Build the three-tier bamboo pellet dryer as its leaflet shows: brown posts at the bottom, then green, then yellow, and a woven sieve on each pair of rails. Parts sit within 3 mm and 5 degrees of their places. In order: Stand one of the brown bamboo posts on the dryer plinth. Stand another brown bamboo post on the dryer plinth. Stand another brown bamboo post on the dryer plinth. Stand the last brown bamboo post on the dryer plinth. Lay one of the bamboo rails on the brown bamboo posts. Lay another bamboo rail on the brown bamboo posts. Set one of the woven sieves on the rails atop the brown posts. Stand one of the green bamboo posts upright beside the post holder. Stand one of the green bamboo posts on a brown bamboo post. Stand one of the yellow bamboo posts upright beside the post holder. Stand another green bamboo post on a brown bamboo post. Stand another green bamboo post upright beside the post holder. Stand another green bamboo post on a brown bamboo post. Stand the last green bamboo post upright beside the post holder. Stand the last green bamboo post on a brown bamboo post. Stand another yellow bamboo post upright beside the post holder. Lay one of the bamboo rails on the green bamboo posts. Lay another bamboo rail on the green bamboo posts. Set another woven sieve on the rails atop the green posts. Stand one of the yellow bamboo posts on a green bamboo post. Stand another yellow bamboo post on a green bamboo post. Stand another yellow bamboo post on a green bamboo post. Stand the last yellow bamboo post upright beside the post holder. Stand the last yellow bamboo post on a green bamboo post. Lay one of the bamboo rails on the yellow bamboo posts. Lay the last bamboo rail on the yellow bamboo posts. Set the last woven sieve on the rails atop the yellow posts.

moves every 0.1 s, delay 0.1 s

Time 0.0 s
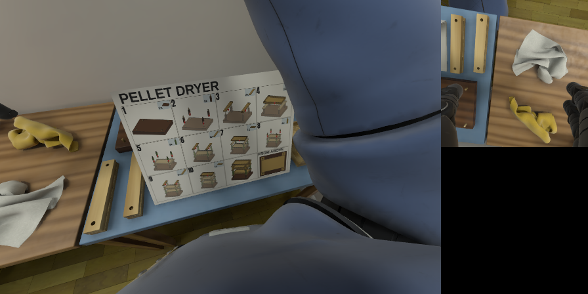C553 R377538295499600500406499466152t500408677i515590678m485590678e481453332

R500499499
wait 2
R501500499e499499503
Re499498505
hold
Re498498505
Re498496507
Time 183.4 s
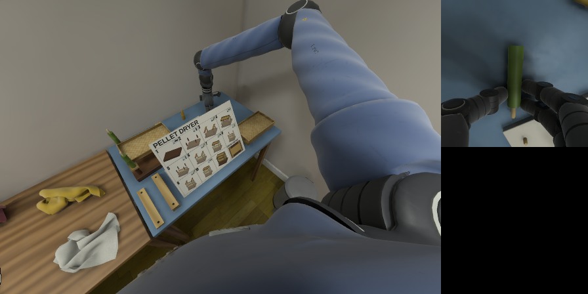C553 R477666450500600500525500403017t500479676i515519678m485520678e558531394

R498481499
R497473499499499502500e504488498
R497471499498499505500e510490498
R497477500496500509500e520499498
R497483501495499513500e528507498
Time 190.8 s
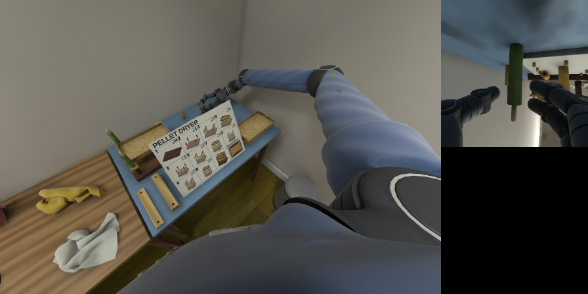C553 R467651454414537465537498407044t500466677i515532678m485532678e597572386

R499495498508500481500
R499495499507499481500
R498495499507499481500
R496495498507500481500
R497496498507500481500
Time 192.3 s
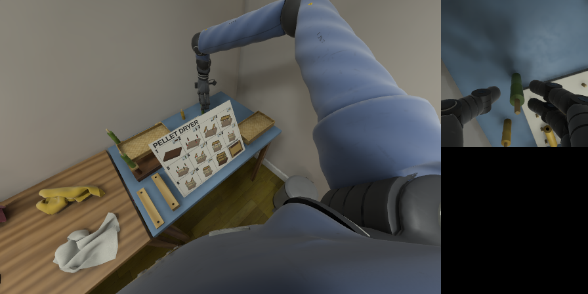C553 R466649454491600496536500407042t500467677i515531678m485532678e557523393

R497498498503500492500
R498499498
hold
hold
hold
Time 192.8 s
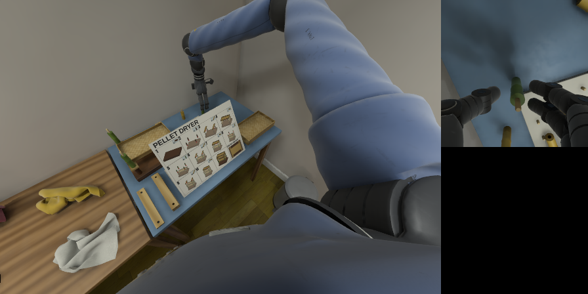C553 R466648454500600500536500407042t500467677i515531678m485532678e547519392

hold
R498501498t500503500i500497500m500497500
R498504498i500498500m500498500
R498506498t500508498i500494499m500494499
R499505499t500505500i500495500m500495500
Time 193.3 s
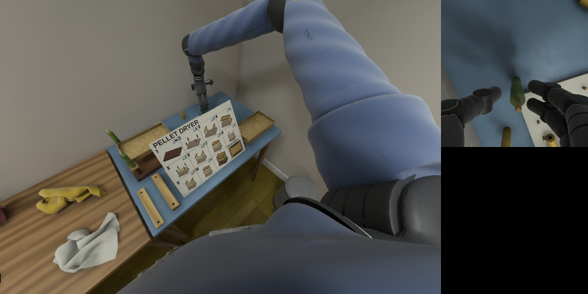C553 R466650454500600500536500407038t500469677i515530678m485530678e546520393

R499503499t500505500
Rt500503501i500496501m500496501
Rt500504500i500496500m500496500
Rt500505500i500495500m500495500
R500499499t500505500i500494500m500495500
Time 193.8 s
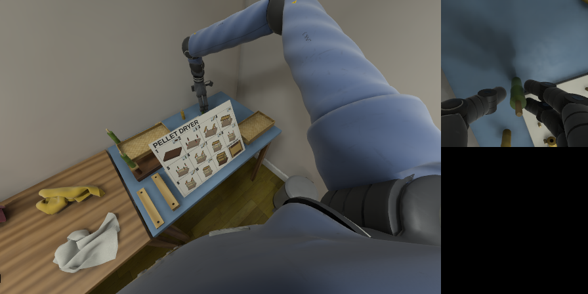C553 R466652454500600500536500407024t500477676i515523678m485524678e546521393

Rt500504500i500495500m500495500
Rt500505500i500495500m500495500
Rt500505500i500495500m500495500
Rt500505500i500495500m500495500
Rt500504499i500497499m500497499
Rt500511495i500491496m500491496
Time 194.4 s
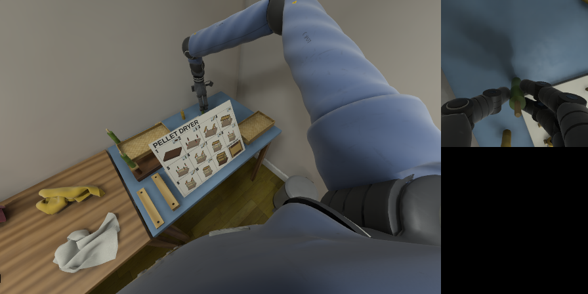C553 R466652454500600500536500407012t500483677i515517679m485518679e546521393

Rt500518490i500485493m500485493
Rt500520490i500484493m500484493
Rt500520491i500484494m500483493
R499498498i500485494
hold
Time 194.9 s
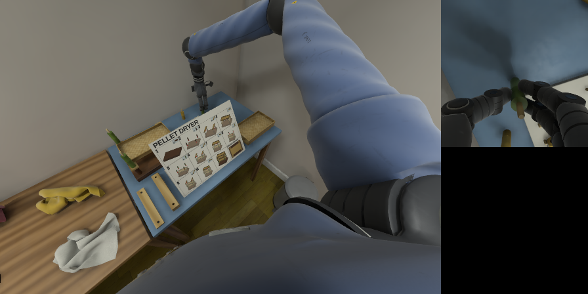C553 R466652454500600500536500407007t500485675i515514677m485517678e546521393

R499497499t500519491
R499490499
R498483497
R491480491
R482481484
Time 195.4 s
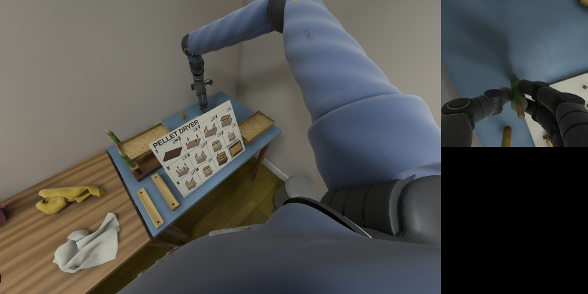C553 R465649454500600500536500407007t500486676i515513677m485517678e547519392

R471480476
R464480471499500499500
R461480468
R460480467498500500500e473492496
R460481466498499500500
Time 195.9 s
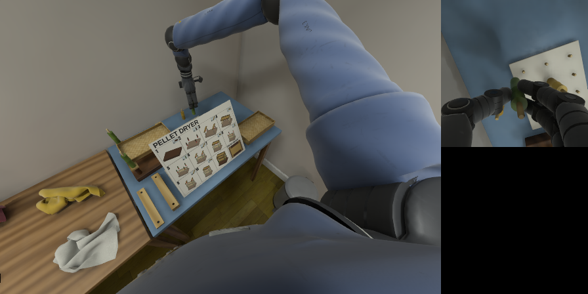C553 R450638441501600500536499407007t500486676i515513677m485517678e539514391

R461480467
R461480468
R461480468499500500500
R460481467498500500500
R460481467e466495491
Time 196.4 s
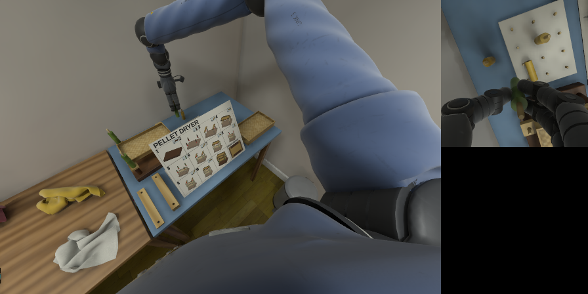C553 R429628424501600498537498407007t500485676i515513677m485517678e526508387

R461482468499499499500e466493489
R463482469499499500500e468493489
R468485474499500500500e473497491
R477490480499500500500i500487495m500482493e477495491
R486499487e483494492
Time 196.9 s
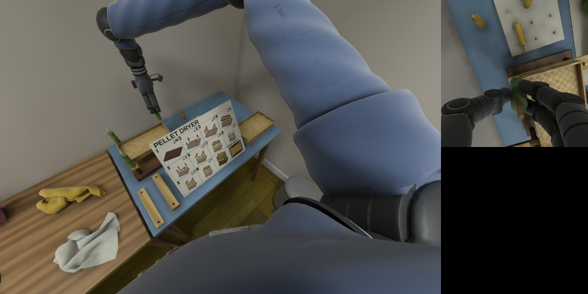C553 R409619408501600496537496407007t500485676i515513677m485517678e510504382

R494504494e489497495
R497504498e494501498
R499500499e497503500
hold
hold
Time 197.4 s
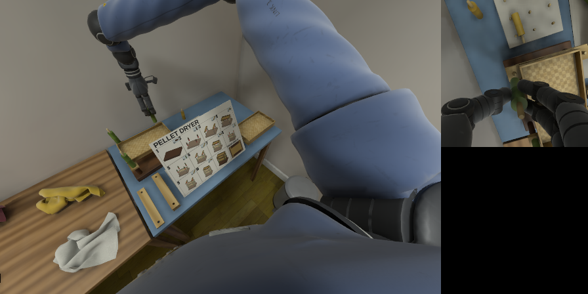C553 R405620404501600495538495407007t500485676i515513677m485517678e506501379

hold
R501500499
R503501501
R504501501
R504501501
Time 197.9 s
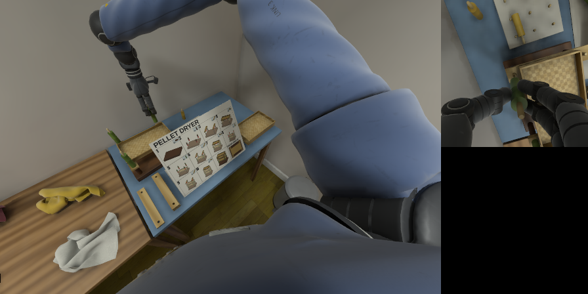C553 R406621405501600495538495407007t500485676i515513677m485517678e506501380

R503502500
R503502500500500499500
R502503500
R501503500
R500504499
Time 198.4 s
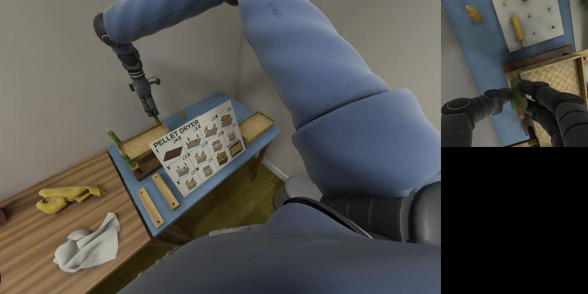C553 R408622406502600495537494407007t500485676i515513677m485517678e507502380

R500504499
R500504498
R499504498
R499504498
R500504499
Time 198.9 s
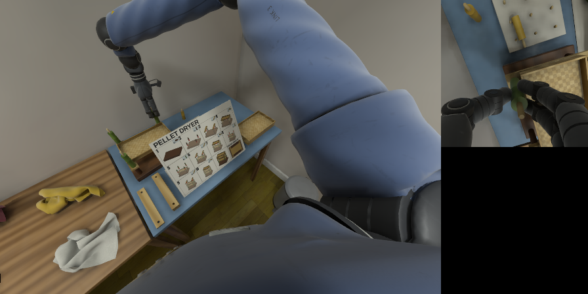C553 R408625406502600495538495407007t500485676i515513677m485517678e507504381

R500504499
R500504499
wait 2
R499500498t500509496i500494497m500490496
Rt500501500i500499500m500499500
Rt500498500i500501500m500501500
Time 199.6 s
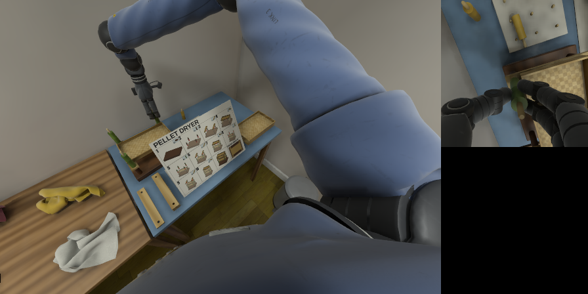C553 R408627406502600495538495407008t500485676i515513677m485517678e507505381

R500499499t500497500i500503500m500503500
Rt500497500i500504500m500503500
Rt500492500i500510500m500507500
Rt500487500i500515500m500512499
Rt500490501i500512501m500508500
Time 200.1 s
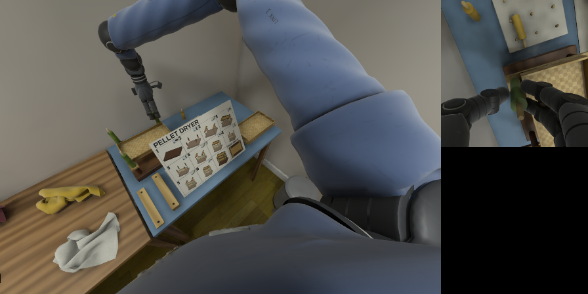C553 R408627406502600495537494407020t500478676i515520677m485523678e507505381

Ri500506501m500504500
R499495498
R499485498
R500474499
R501465499
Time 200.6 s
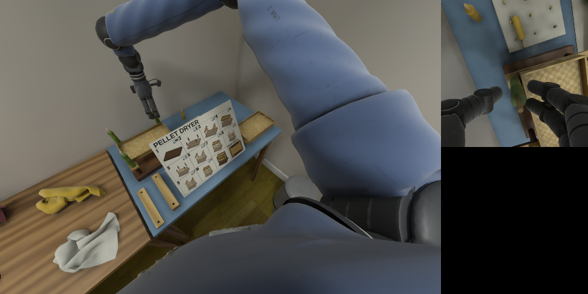C553 R408623406502600495537495407036t500470677i515529678m485529678e507504381

R505465498499498500500
R514476497497495500500e509484497
R525491496496491500500e518491502
R537503495494487500500e527498507
R544511493493485500500m500499500
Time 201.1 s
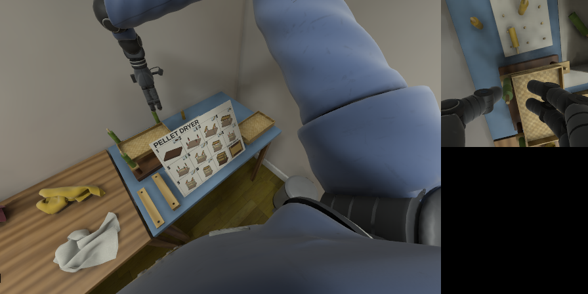C553 R417612405502600491547491412036t500470677i515529678m485529678e514494380

R545513491492484501500
R542515489492483502500
R537516486492483502500
R533516484493484502500i500499500
R530517484493484502500
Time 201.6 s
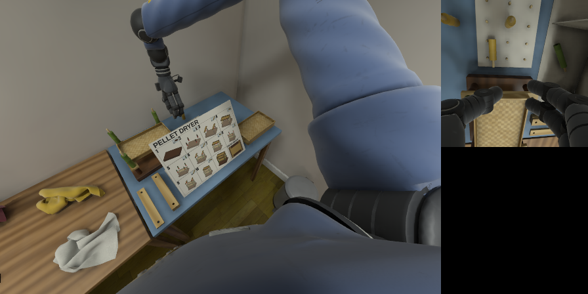C553 R439620399504598478572482433036t500470677i515529678m485528678e533496384

R526518482492484502500
R523520480492485503500
R521521479492485504500e511511505
R520519480493485504500
R519519478493486504500t500501500m500499500
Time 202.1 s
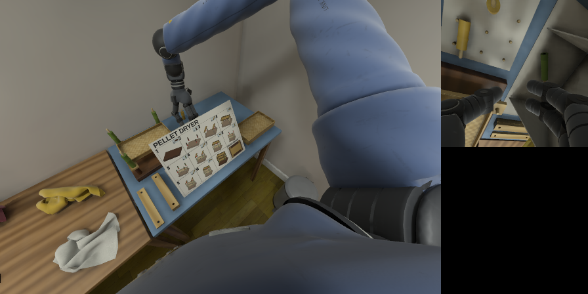C553 R453632389506594467589480460035t500470677i515528678m485528678e542500387

R519521477492486504500
R519522478493487504500
R519523478495491504500
R517522478497494503500
R515520480
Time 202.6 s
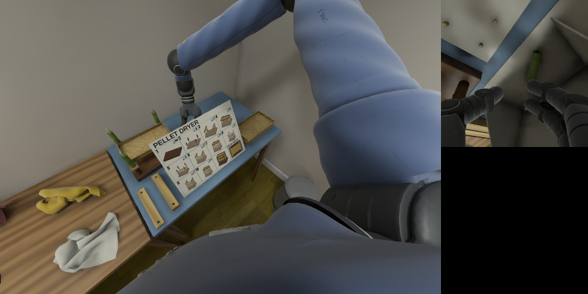C553 R464644378508590458597484483034t500471677i515528678m485527678e549507390

R512518482499499500500
R509515485e506511503
R507511489e504508502
R503505494e501504501
hold
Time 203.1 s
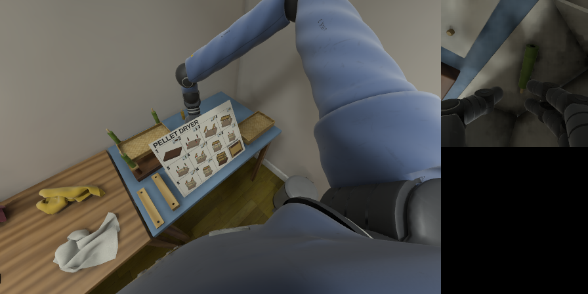C553 R470653370508590457598484485034t500471677i515528678m485527678e553513391

hold
R500499499
hold
hold
R500499499
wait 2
R504503497e509513503
R510508495e518523505
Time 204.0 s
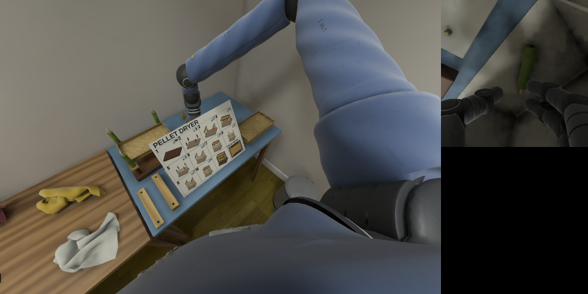C553 R470653371508590457598484485034t500471677i515528678m485527678e553513391

R513511494500500501500
R513511494
R509512494
R506512496
R504512498
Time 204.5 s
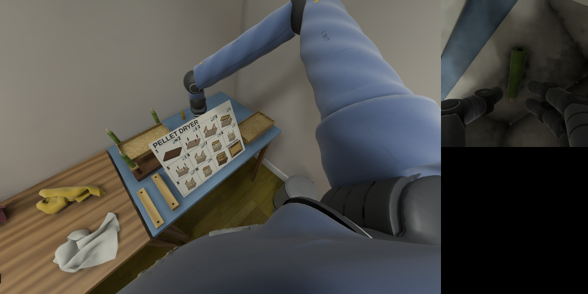C553 R476660368507590457598485485034t500471677i515528678m485527678e560521393

R502510499t500505500i500495500m500496500
R500505499m500495500
R500502498500501500500t500502500i500498500m500499500
R501502498t500508497i500494498m500494498
Rt500513495i500490497m500490497
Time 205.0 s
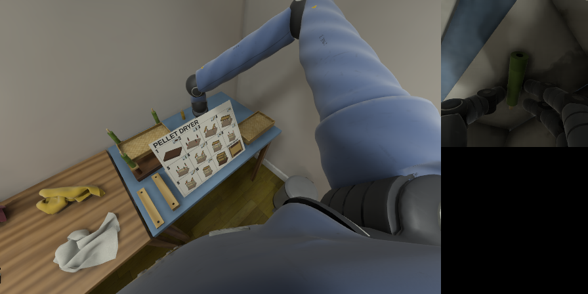C553 R477664368506590456598485484026t500475677i515524678m485524678e561524394

Rm500491497
Rt500505499i500495499m500496499
Rt500500501i500498500m500501501
R499497499i500499500m500501500
R499496499t500499500i500501500m500501500
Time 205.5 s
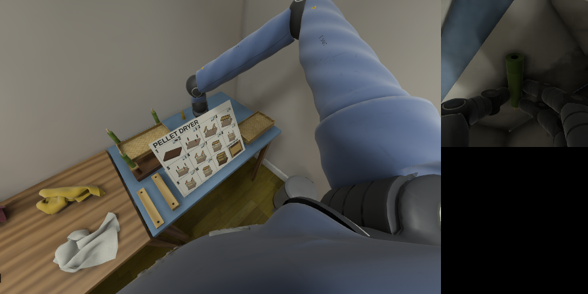C553 R477664368507590456598485484014t500482674i515521677m485518676e561524394

R496496499501501500500t500499499m500502500
R493497499503502500500i500501500
R492498500504502499500t500498500
R492498500504503499500t500497501i500501500m500503501
R493498500504503499500t500495502i500502500m500503501
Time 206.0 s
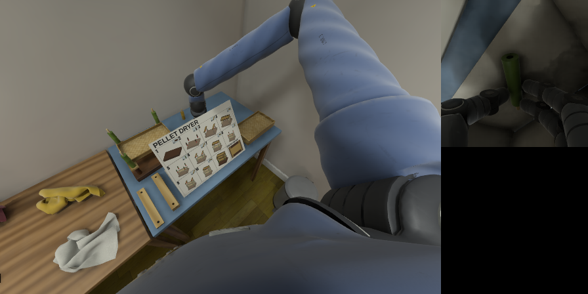C553 R474663368507591460597485481017t500481674i515521677m485520676e560523393

R494499500504503500500i500502501
R493499500504503500500t500497502m500502501
R493499500503503500500t500498501m500502501
R493498501503503499500
R493499501504503499500
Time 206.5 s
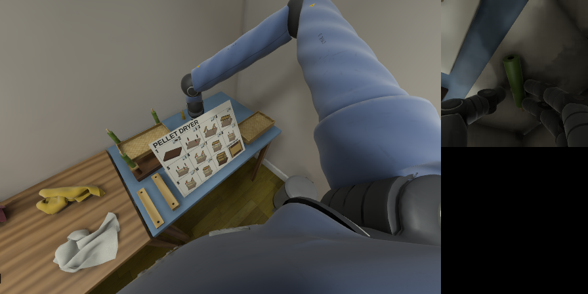C553 R471663369505594465596486474025t500476676i515524678m485523678e559523393

R493499501504503500500
R494499500504504500500
R494499500504504500500
R494500500503503500500
R494500500503503500500m500499500
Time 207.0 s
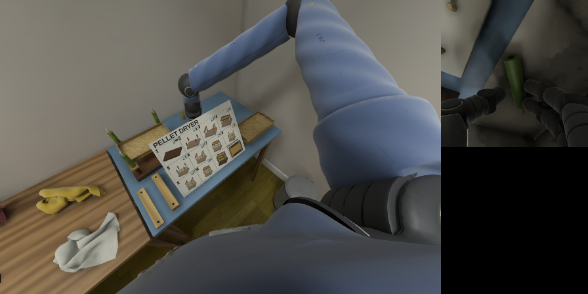C553 R468663370503596471594487467026t500475676i515524678m485524678e557523393

R493499501504503500500
R494499501504503500500
R494499501503504500500
R494499500503504500500
R494499500504503500500
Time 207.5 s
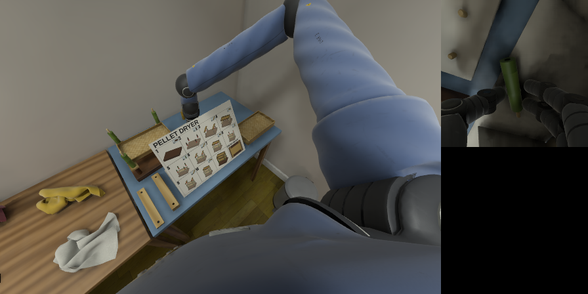C553 R464663372502597477591489460026t500475677i515524678m485523678e556523394

R495499501504503500500
R495499501503503500500t500501500i500499500
R495499501503504500500e493498499
R495499501503504499500e494498500
R494498501504503500500
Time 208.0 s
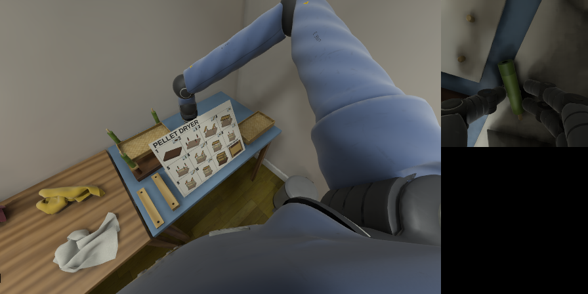C553 R462663373501598483588491454025t500476676i515523678m485523678e554522393

R494498501503503500500
R497499500502502500500
hold
hold
hold
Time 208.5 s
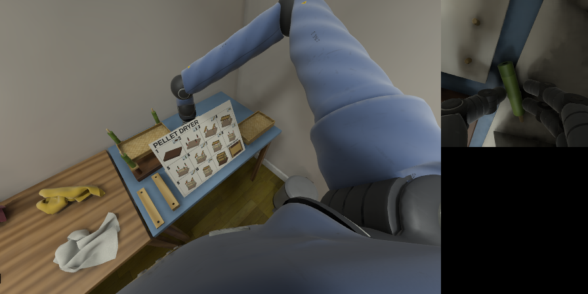C553 R460663373500599486587493451024t500476676i515523678m485523678e552522393

R499499498503499498500
R499499498505498496500
R499499498505499497500
R499499498503499498500
hold
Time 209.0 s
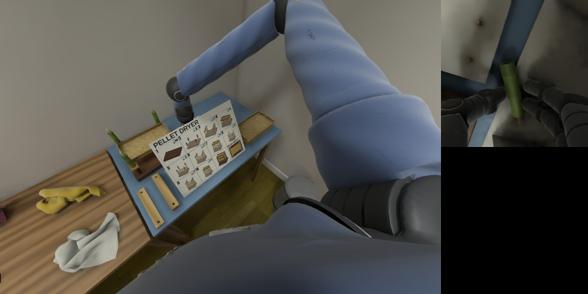C553 R460664373504600492587493452024t500476676i515523678m485523678e548520393

R500498499501500499500
Rt500504500i500496500m500496500
R499499498t500505500i500495500m500495500
Ri500495500
Rt500499500i500495500m500501500
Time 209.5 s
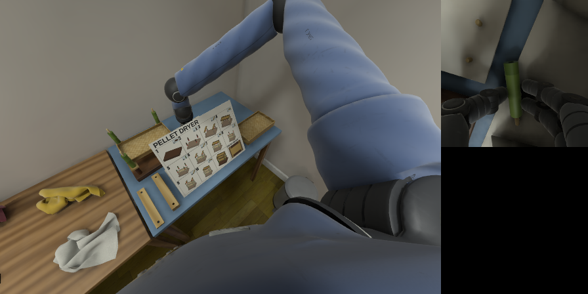C553 R460664373505600493587492452018t500479677i515519678m485521678e546520393

Ri500495500
Ri500495500
Rt500505499i500499499m500497499
Rt500508498i500498499m500494499
Rt500511497i500497498m500492498
